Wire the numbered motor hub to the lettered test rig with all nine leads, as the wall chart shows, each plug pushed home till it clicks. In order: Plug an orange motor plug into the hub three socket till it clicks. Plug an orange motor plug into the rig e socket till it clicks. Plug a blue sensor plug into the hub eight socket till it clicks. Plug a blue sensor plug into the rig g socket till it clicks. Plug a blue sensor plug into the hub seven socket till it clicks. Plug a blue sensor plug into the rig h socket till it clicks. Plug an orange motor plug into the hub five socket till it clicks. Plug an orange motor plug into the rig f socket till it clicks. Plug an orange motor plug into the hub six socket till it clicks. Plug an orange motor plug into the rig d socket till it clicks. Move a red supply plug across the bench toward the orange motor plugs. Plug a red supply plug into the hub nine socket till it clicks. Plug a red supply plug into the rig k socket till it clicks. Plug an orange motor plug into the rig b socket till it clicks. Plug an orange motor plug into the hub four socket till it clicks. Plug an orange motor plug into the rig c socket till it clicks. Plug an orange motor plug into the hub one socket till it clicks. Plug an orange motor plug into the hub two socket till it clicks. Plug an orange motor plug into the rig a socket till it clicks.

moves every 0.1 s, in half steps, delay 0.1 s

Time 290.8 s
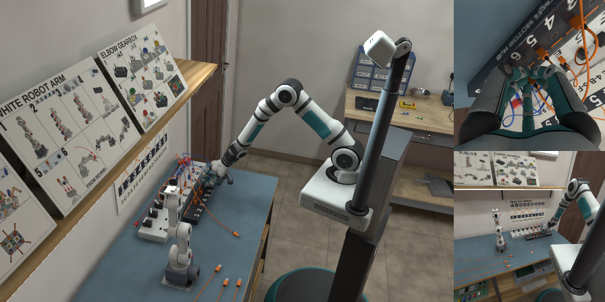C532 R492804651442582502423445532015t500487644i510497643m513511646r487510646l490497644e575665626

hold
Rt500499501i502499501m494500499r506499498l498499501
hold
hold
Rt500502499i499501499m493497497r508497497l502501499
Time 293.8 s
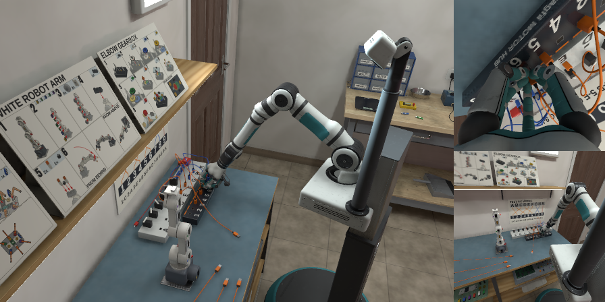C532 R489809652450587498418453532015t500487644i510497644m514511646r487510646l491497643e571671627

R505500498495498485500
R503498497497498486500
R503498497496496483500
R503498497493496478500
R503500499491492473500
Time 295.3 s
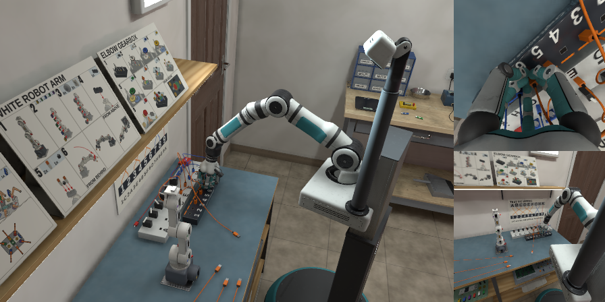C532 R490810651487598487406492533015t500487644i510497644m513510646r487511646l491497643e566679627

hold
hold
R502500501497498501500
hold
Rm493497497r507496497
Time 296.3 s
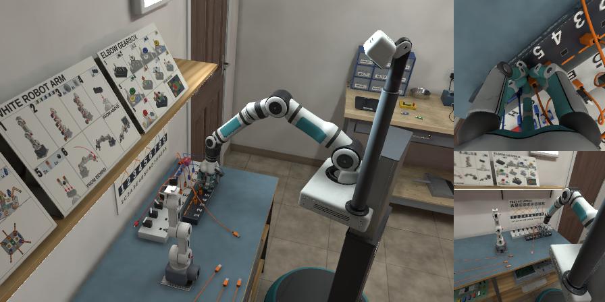C532 R491810650487598486405492529023t500481646i517494646m514513647r486513647l483494646e566679627

R507498498t500498501i504499501m498506500r502506500l497499501
R507498498t500495500i505498500m500509500r500509500l495498500
R507498498t500498500i502499500m499506500r501506500l497499500
R507498498t500495500i505498500m501508500r499508500l495498500
R502498501t500495500i505498500m502507500r498507500l495498501
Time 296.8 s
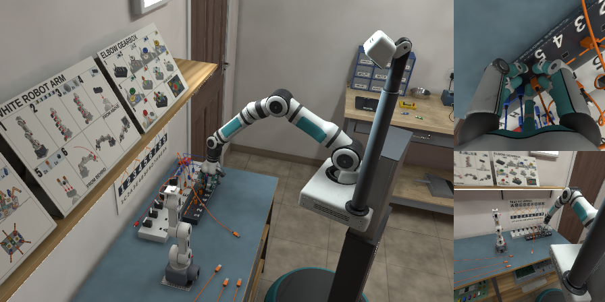C532 R492810650487598486405492529034t500476647i522493646m514522647r485521646l478493646e567678627

R487496506m503506500r498506500
R475492510500502500500
R471490508m502501500r499499500
R476492508i501500500r500496500l499500500
Rm501498500
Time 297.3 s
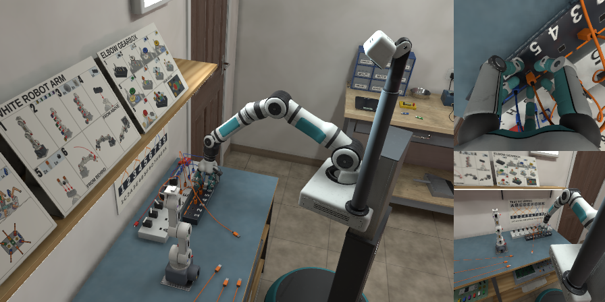C532 R487809651487598486405492530046t500472647i527491646m517527646r483527646l474491647e565682627

R497496503
Rm502500500r499500500l500503499
Rt500504500i497503500m499497500r501498500l504504500
Rt500505500i496504500m498496500r502496500
Rt500505500
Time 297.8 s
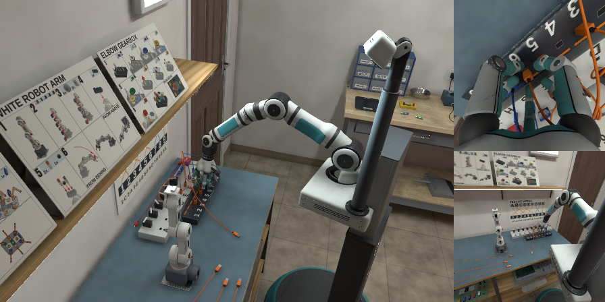C532 R486809652487598486405492530039t500474647i525490647m518524646r484523646l477490647e565682627

Rt500505500i496503500m497496500r503496500l504504500
Rt500505500i495502500m497497500r503497500l504504500
Rt500505500m497497500r503497500l504504500
Rt500505500i495502500m497496500r503496500l505503500
Rt500505500i495502500m498496500r503496500l505503500
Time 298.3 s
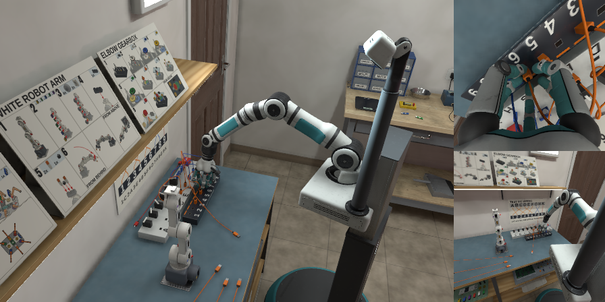C532 R485809652487598486405492530026t500482647i519494647m513519646r487518646l482494647e565682627

Rt500505500i495502500m498496500r503496500l505502500
Rt500501500i495502500m497496500r503496500l501501500
Rt500499500i495502500m497496500r503496500
Ri495502500m497496500r503496500l500500499
Rm497496500r503496500
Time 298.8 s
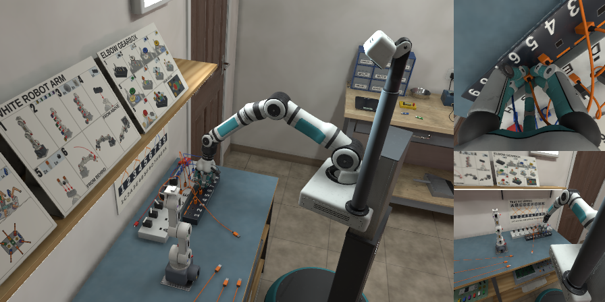C532 R485809652487598486405492530016t500483647i513496648m510513647r492512647l484495647e565682627

Ri499500499m497496500r503495500
Rm497496500r503495500
Rm497495500r501499500
Rm497495499r500500499
Rm495494500
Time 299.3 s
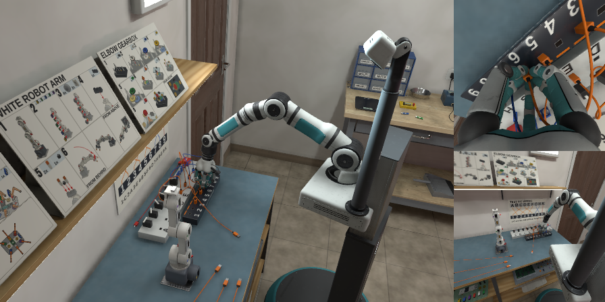C532 R485809652487598486405492530011t500483647i513496647m507509648r493509648l484494647e565682627

Rt500504498i495502498m496494498r504495497l504502498
Rt500514492i481507488m488483486r514482487l519507488
Rt500524485i469510475m481473471r521472474l531511476
Rt500528481i464512468m478469464r524469466l536512469
Rt500527481m478470465
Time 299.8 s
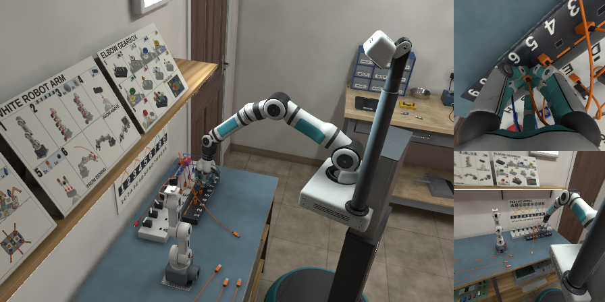C532 R485809652487598486405492530005t500485646i511496646m505507647r494507646l486495646e565682627

R504496500m478471466
Ri466511469
hold
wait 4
R503498499
hold
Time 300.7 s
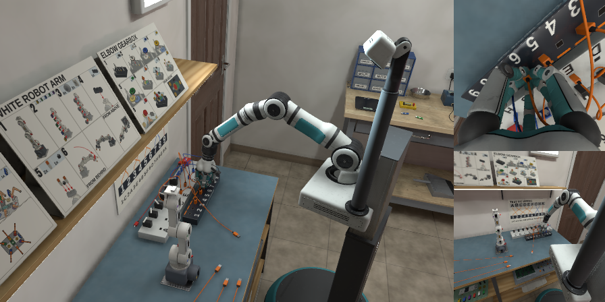C532 R486809652487598486405492530005t500485646i511497646m505506647r494507646l486496646e565682627

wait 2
R504500500
R504504500
R504508500
R507510498
R507514498
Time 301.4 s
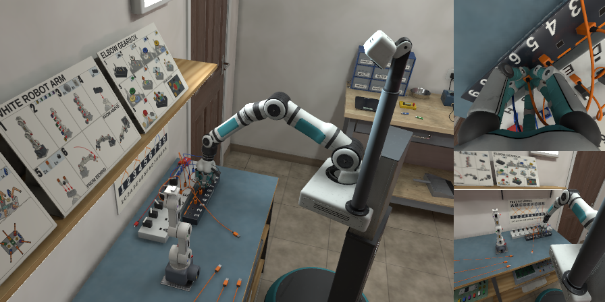C532 R486809652487598486405491530005t500485646i511497646m505507647r495507646l486496645e565682627

R508518497
R510520497
R510522497
R510524497
R510524497
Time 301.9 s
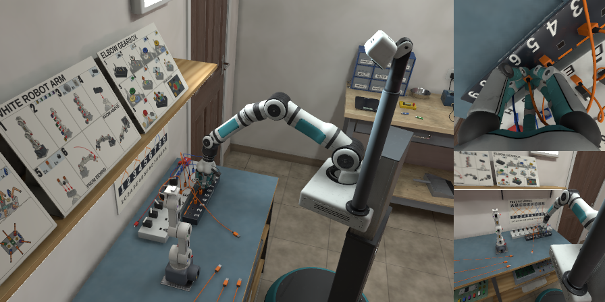C532 R486810652486598487405491530005t500486646i511498646m505507647r495507646l487496645e565683627

hold
R510520497
hold
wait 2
R506510500498500499500t500525483i467510471m479471468r521471469l533510473
R503500499500500500500t500515490i479506483m487482481r513482482l521507484
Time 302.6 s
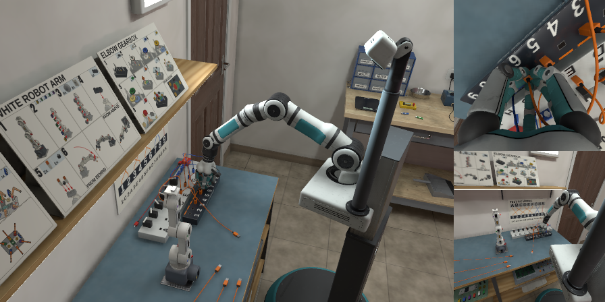C532 R486811652486598487405490531005t500486646i511498646m505507647r495507646l487496645e565683627

R502498501500500500500t500498498i500499496m501502495r499502496l501500497
Rt500489501i513495501m509514500r490513501l490496501
Rt500488502i514494502m510515501r489515502l488496502
R504496501t500489502i514494502m510515502r491512502l486496503
R504496501t500496500i509497501m508511501r496506501l487498502
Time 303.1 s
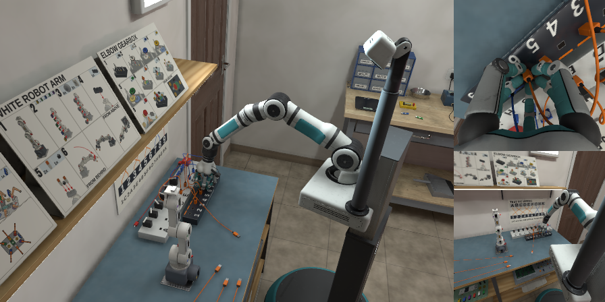C532 R486810652486598487405491531037t500473647i522492645m515522646r485521646l477491646e565682627

R502496501i507498501r499501500l489500502
R500494500t500501500
R500492500i505500502m501502501
R500486500m500500501l498502501
R500480500t500497500i508500502m502502501r498503500l495502500
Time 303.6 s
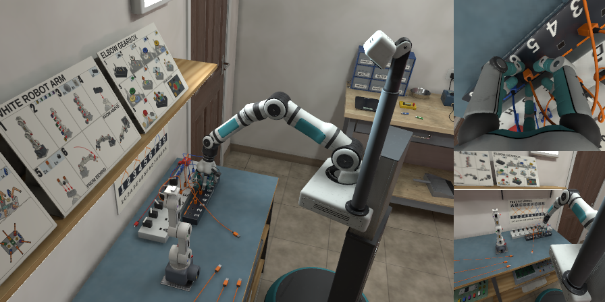C532 R486809652486598487405491531041t500473647i526490646m519526647r485521646l470489647e565681627

R499470502t500495500i510500501m503503500r497505500l494501500
R504460501t500495500
R521448495i501500500l496501500
R539436489i497500499m500501500l501500499
R547430488l504500499
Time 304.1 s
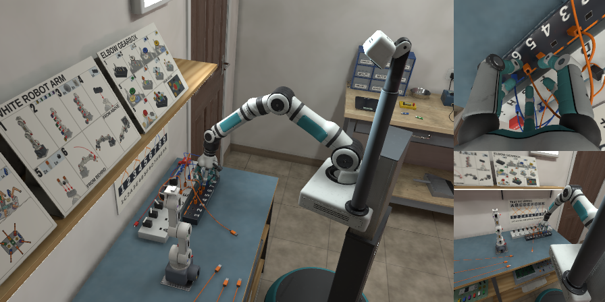C532 R491796650486598488405490531050t500468647i532490647m521529647r482526646l465490647e570671625

R550430487m499499500
R548432486m498497500l503500500
R546432488i499500500l502500500
R546432488
R548432486
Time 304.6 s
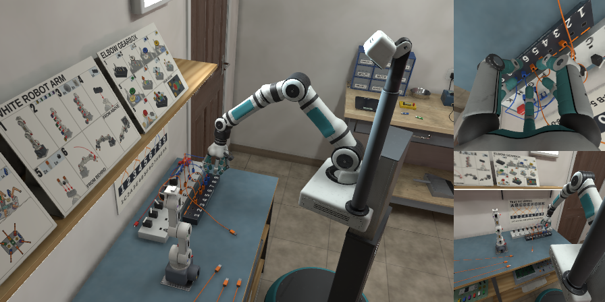C532 R502779647486598488405490531048t500468647i531490647m519527647r482526646l469490647e583654620

R548432486
R544438485499500497500
R527476470495504492500
R511520450489508485500t500501500i499500500m499499500r500499500l501500500
R505544431485510477500t500504499i495501499m497496499r502496499l505501499
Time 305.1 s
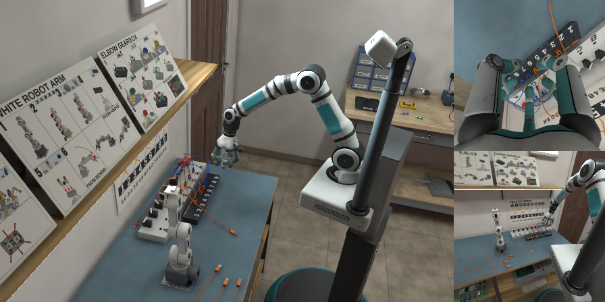C532 R511772637493598483406499535047t500469647i530490647m519526647r481526646l470490646e590647615

R511544421485512473500t500501500i499500500m499499500r500499500l501500500
R518540415487514472500
R521540414487514472500
R521540414488512470500
R520540415488512470500
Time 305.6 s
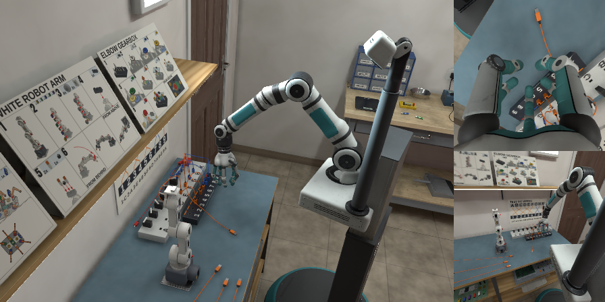C532 R515782616515595472414526544045t500469647i529490646m518525647r482524646l471490646e579655611

R522542416488514470500
R524542417488514470500
R525544418490514470500
R523548419490514470500
R524556421490512470500
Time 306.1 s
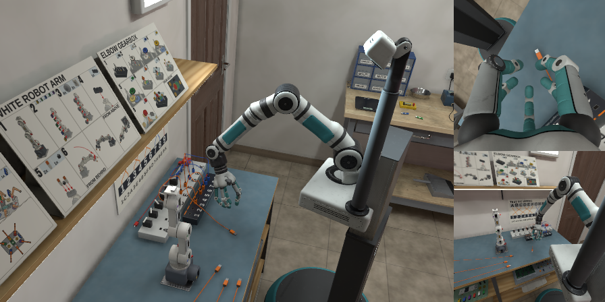C532 R522795592537584460432554550045t500469647i529490646m518525647r482525646l471490646e567667605

R521562429491512473500
R519562445492512477500
R514560463494508483500
R509550482
R505534493499502497500
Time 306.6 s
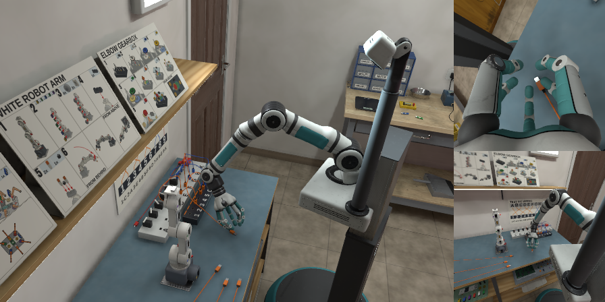C532 R526812579549573453448568552045t500469647i529490646m518525647r482525646l471490646e557684602

R503516499
hold
hold
hold
R499506514499496502500
R494516526499492502500
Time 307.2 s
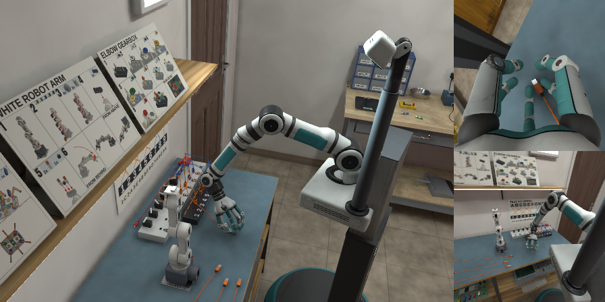C532 R526813579549573452448568552045t500469647i529490646m518525647r482525646l471490646e556686602

R494522521499494502500
R498522510t500502500i499501500m499498500r501499500l501500500
R500516504t500505500i495502500m497496500r503497500l504502500
R501508503t500508500i492503500m495493500r505494500l508503500
R499504502t500510500i490503500m494491500r506492500l510503500
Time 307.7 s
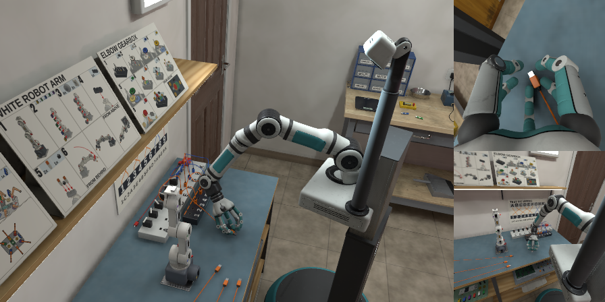C532 R524819583550573454446568549040t500472647i527491647m516523647r483523646l472491646e554692604

R499502504t500511500i489503500m493490500r507491500l511503500
R499502504t500502500i496501500m499499499r501498500l504501500
Rt500500498i497501497m496497496r503498497l503501497
R501502503t500500497i498501496m495497495r504497495l502501496
R501502503t500506498i494502497m493493496r507494496l506502497
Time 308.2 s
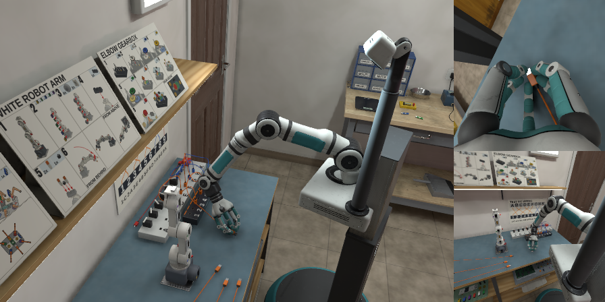C532 R524820583550573454446568550025t500481646i517494645m514515646r486516646l483494645e554693604

R499502504
hold
R499500502
R501500503
R501500503
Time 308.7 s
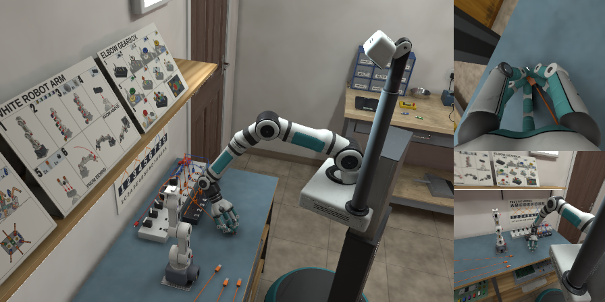C532 R523821584550573454446568550016t500486644i512496643m513511645r486512645l488496643e554694604

R502496501
R502484501
R502472501
R502462501
R502456501
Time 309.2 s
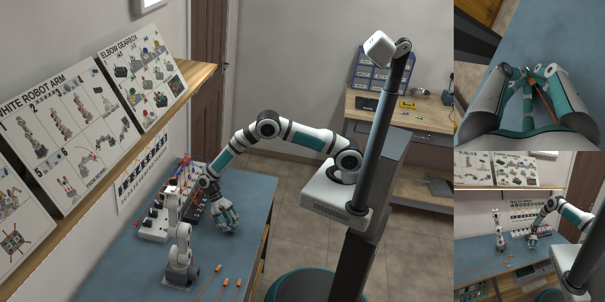C532 R523816584550574454446568550016t500486644i512496643m513510645r486512645l488496643e555690604

R502460501
R502470501
R504484500
hold
hold
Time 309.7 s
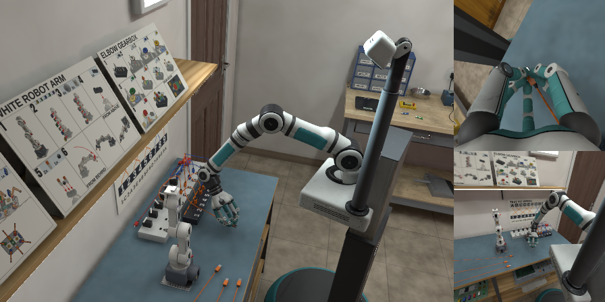C532 R523810584550573454446568550016t500486644i512496643m513510645r486512645l488496643e557685604

R502498501
hold
R502498501
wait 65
R499480502501498503500
R494458504502498505500
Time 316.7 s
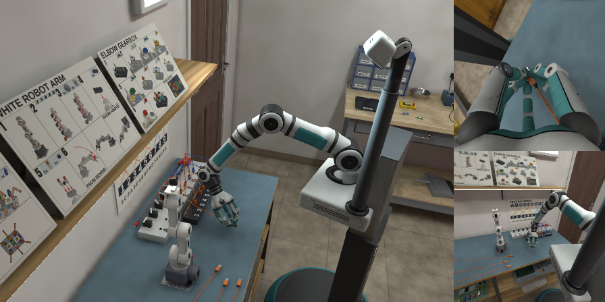C532 R522808584550574454445567549016t500486644i512496643m513510645r486512645l488496643e557684604

R481438510506496511500
R466428517511494517500
R452424524514492525500
R444424528516490530500
R441428531518488531500
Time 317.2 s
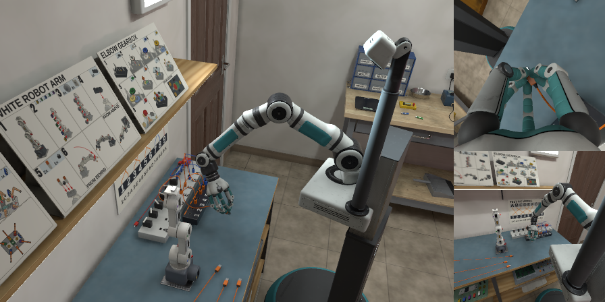C532 R511790590537586465431550552016t500486644i512496643m513510645r486512645l488496643e565669602

R439434534518490531500
R437440536518490531500
R434444537518490531500
R434448537518490531500
R435452539518490531500
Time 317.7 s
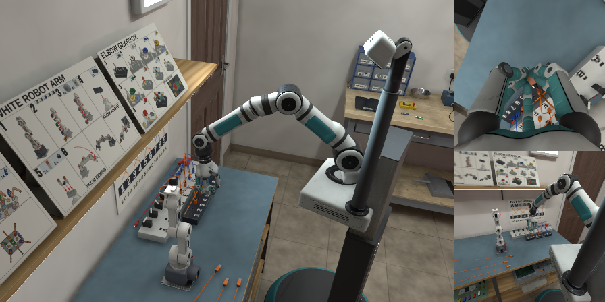C532 R490774601510598485415516550016t500486644i512496643m513510645r486512645l488496643e571660600

R435458541518490531500
R435466541518488531500
R437476542520488531500
R436488544520490531500
R438504544518490531500
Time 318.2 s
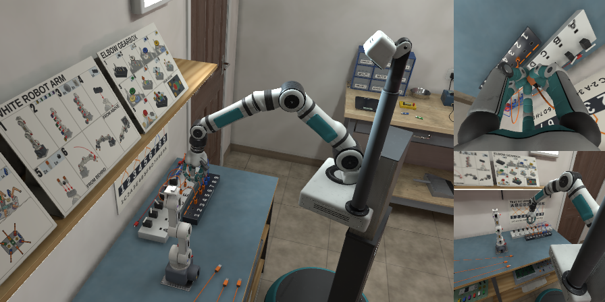C532 R471768613483598502410483541016t500486644i512496643m513510645r486512645l488496643e572659600

R440522543518488531500
R448550540517490528500
R459576533516492525500
R472596523512492520500
R483600515508494514500
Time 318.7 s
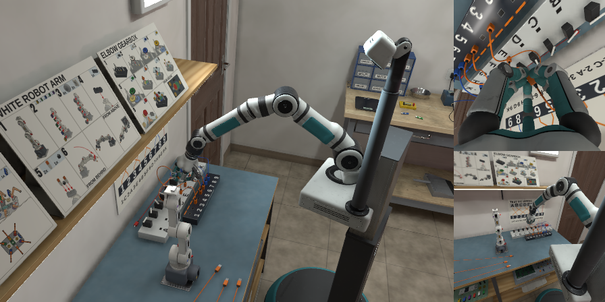C532 R459783622463592512413461530016t500486644i512496643m513510645r486512645l488496643e566668602

R494594510505496510500
R500584504502498507500
R504564501
R504542501
R504520501
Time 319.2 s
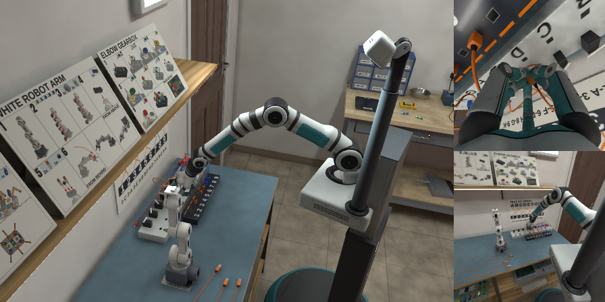C532 R457804623458590513414456527016t500486644i512496643m513510645r486512645l488496643e559679604

hold
hold
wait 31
R503504499
R501512496
R501514496
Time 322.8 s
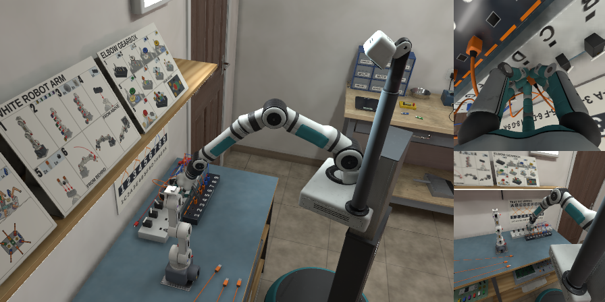C532 R457805623458590513414456527016t500486644i512496643m513510645r486512645l488496643e559681604

R501510496502500501500
R500504500
R497502503
R498504506
R500504506
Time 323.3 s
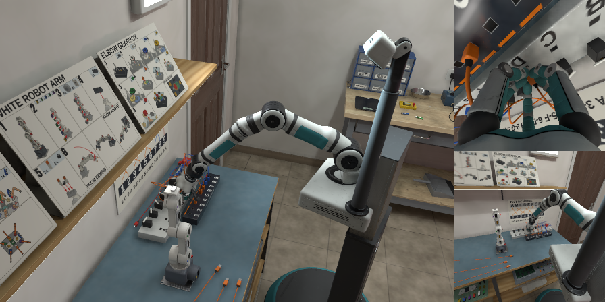C532 R456808623458590514414456527016t500486644i512496643m513510645r486512645l488496643e558683604

R498502506
R496500505
R499500504
R499502504i498501500m493498498r507498498l501500500
R500502500
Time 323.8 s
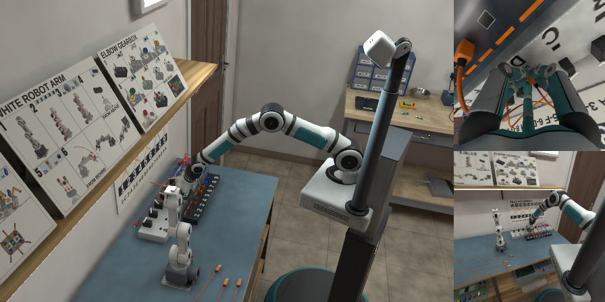C532 R455809624458590514414456527016t500486644i512496643m513510645r486512645l488496643e557685604

R501502498t500501500
R501502496i499501499r507497498
R503502497i499501499m492497498l501501500
R506504500t500501499m492497497
hold
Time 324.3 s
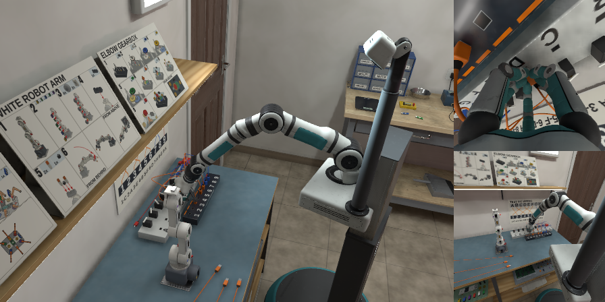C532 R454809623458590514414456527016t500487645i511496644m513510646r486512646l488496644e557685604

R508502501498500495500l501500499
R511498500496500488500
R511498500495500481500t500501500
R508498501492500477500t500499501i502499501m494500499r505499499l498499502
R506496500492500477500
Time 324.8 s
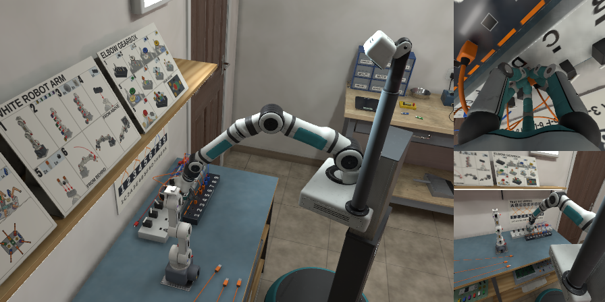C532 R456809623467594511411465528015t500487644i511496643m513510646r486512646l489497643e556688605

R506496500493500478500
R508498501493494478500t500502499i498501499m492496496r508496496l502501498
R507502503493490478500l503501498
R503502503495492481500
R504502500495496485500i498501499m493497497r507497497
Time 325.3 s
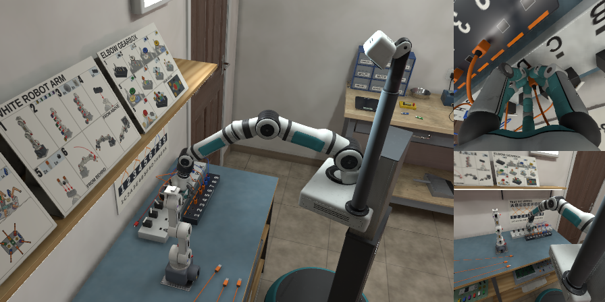C532 R457809623486599504404486525015t500487644i511496644m513510646r486511646l488497643e553697607

R507500498498506493500t500498501i501500501m495500499r505500499l498499501
R507500498501516498500
R505500498500518500500
R504500500500516500500t500502499i498501499m492497497r508497497l502500499
R502500501500502500500
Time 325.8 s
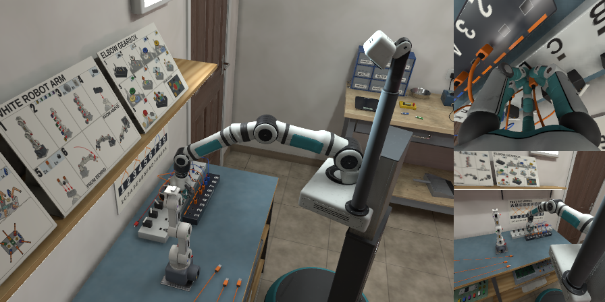C532 R458810623491600504407491534017t500486645i512496645m513511646r486513646l487496644e553699606

R502500501500488500500t500503499i497501499m492496497r508496497l503501499
Ri498501498
R504498501500496500500
hold
Rt500499500i501500501m494499498r506499498l498499501
